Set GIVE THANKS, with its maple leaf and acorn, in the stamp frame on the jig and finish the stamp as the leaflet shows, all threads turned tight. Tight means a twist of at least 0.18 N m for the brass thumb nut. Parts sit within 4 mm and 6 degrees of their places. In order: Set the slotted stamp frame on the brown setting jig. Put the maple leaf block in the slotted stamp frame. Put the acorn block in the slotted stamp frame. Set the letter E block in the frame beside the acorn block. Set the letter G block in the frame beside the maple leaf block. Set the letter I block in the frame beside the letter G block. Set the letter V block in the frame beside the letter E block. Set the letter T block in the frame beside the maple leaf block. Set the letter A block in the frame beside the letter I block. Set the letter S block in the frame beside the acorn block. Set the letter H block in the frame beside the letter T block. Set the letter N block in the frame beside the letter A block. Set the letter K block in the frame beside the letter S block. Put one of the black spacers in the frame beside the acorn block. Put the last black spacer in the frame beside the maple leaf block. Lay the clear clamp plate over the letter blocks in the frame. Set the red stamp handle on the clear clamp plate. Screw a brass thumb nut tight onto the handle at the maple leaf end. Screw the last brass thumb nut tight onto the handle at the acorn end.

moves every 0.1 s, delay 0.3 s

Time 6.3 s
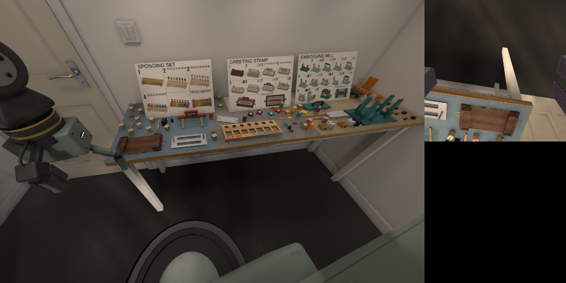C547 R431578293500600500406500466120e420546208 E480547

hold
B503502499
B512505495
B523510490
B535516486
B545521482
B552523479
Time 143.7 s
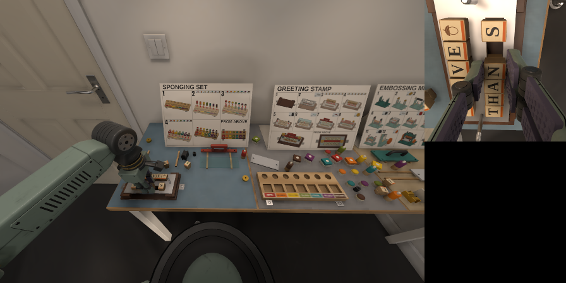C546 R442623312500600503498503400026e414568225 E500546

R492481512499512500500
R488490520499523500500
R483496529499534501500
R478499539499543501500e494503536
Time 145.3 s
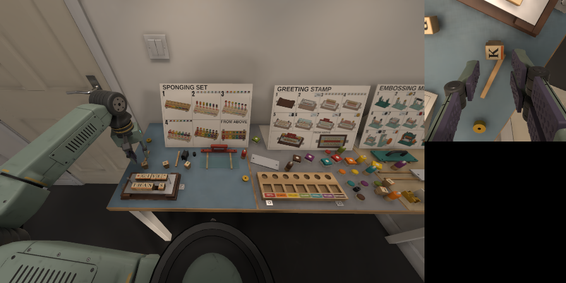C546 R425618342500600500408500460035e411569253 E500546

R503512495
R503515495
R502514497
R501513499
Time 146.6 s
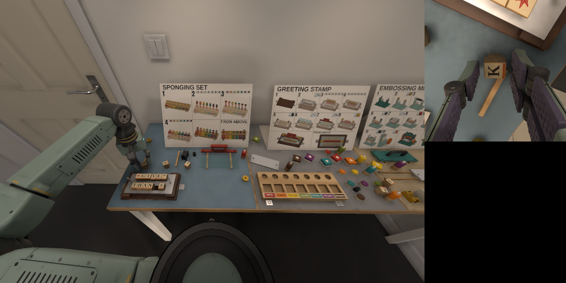C546 R426627340500600500408500460035e410574251 E500546

hold
hold
R500493500
R500480500
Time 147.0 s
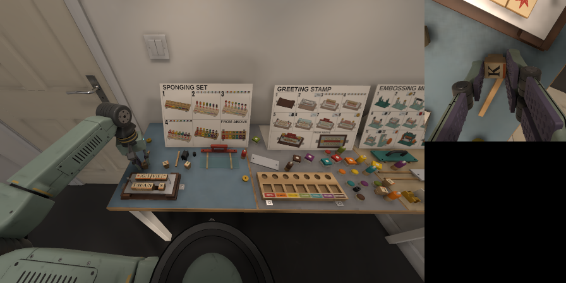C546 R426627340500600500408500460023e410574251 E500546

R500467499
R502458497
R504461495500498500500
R506471492500494500500e504479495
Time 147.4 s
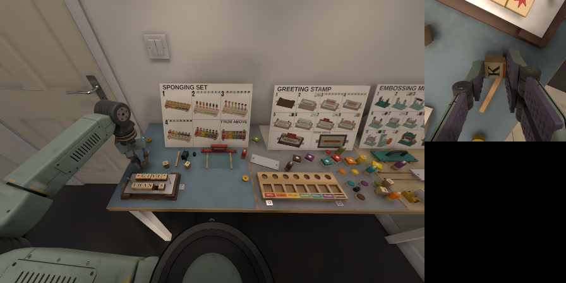C546 R426623340500600500408500460023e410572251 E500546

R510482487499485500500e506472487
R515488481500475499500e507472481
R521493474500465499500e507476475
R527497466500457499500e505489470
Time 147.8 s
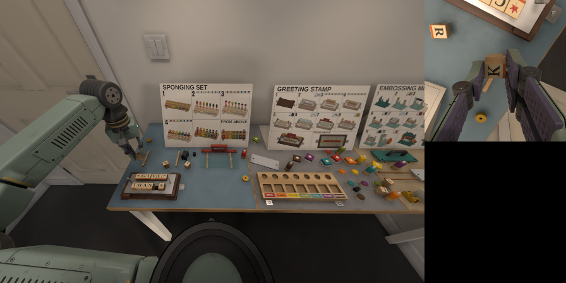C546 R427608338500600500410500457023e412563250 E500546

R529499462500454499500e506492467
R529501462500455499500e509488466
R525504468499462499500e510485472
R519510477499471499500
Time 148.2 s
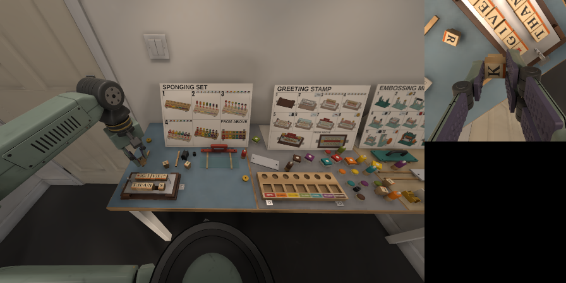C546 R436604327499600500440500420023e415553240 E500546

R512517486499482499500
R506523492500492499500
R502521497
R501511499
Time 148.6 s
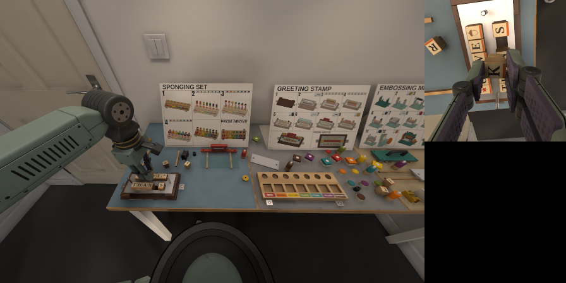C546 R446606314499600500491500400023e418548228 E500546

hold
R500499500500500500500
hold
R499501500
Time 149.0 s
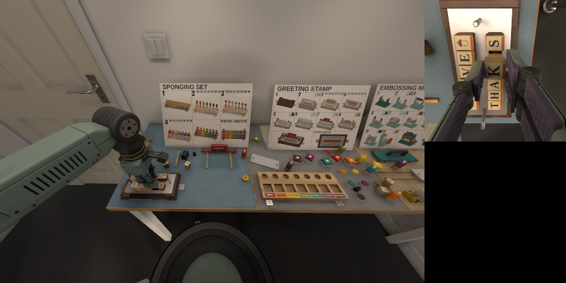C546 R448614312500600500498500400023e418550226 E500546

R499503499501499500500
R500505499
R500505500502500500500
R500505500
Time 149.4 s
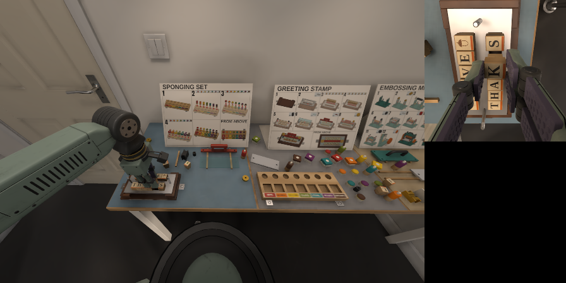C546 R448614312500600500498500400023e418550226 E500546

R500505499502500500500
R500505499
R500505500501500500500
R500505500501500500500
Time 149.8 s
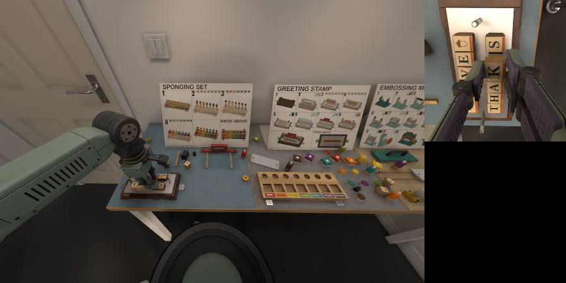C546 R447616312500600502499502400023e418552225 E500546

R500505499502500500500
R500505499
R500505500501500500500
R500505500
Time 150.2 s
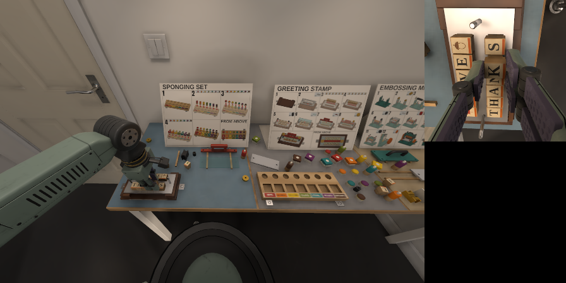C546 R447618311500600504499504400023e417553223 E500546

R500504500
R500504500
R500504500
R500504500
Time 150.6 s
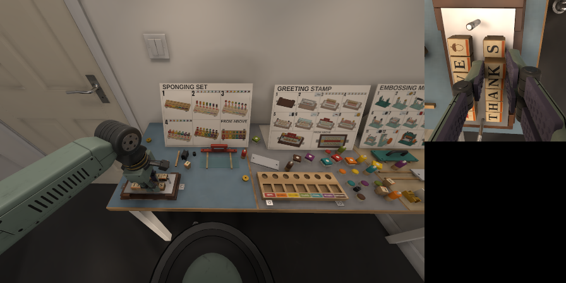C546 R447620311500600506499506400023e417555222 E500546

R500504501499500500500
R500503501
R500501500499500500500
R500501500
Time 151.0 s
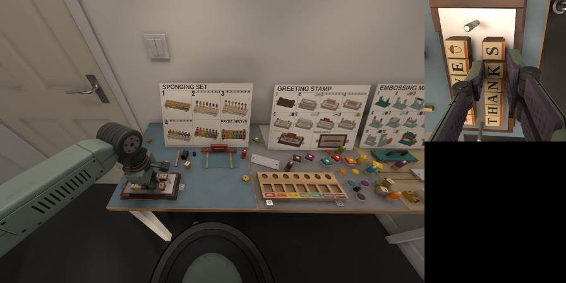C546 R447622311500600506499506400023e417556222 E500546

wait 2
R500501500500500500510
R500501500500500500504
R500494500
R500481499
R503471503500497500500
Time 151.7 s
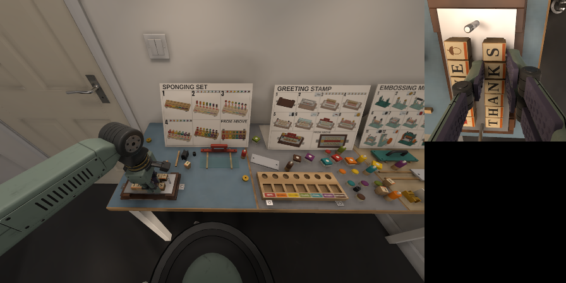C546 R448622312500600505499505400023e417555224 E500546

R509471512500493499500
R516479525499487499500e495492536
R524490539498481499500e491497556
R531498548498477499500e493501569
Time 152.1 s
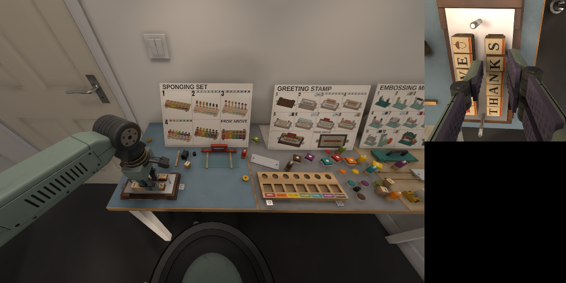C546 R448615312500600505501505400027e418552224 E500546

R534501551499475500500e500499572
R535501552499474500500e504505573
R534500552499474500500e511502569
R531503549499475500500
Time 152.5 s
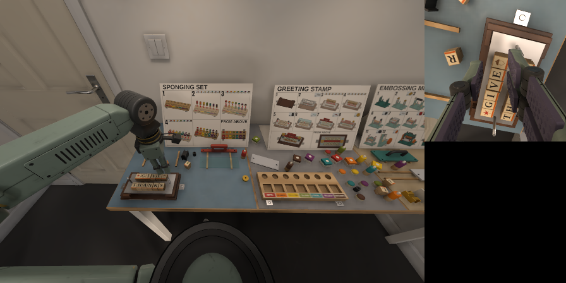C546 R457610327501600502526502403027e415550245 E500546

R527508542500478500500
R519515529501485500500
R510524515501492500500
R503523506
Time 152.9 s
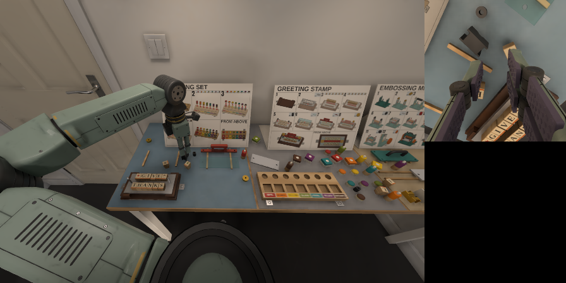C546 R471610348500600499559500420027e420550274 E500546

R500512501
hold
hold
hold
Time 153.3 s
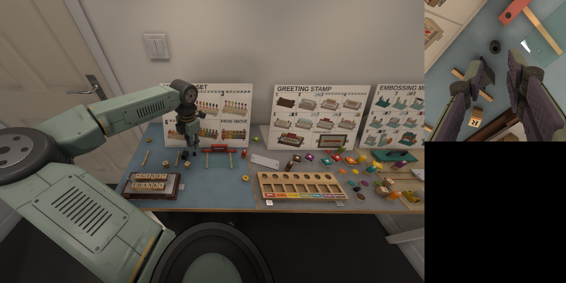C546 R477618356500600499571500429027e423551284 E500546

R502509502
R504517504
R504519503
R502516502
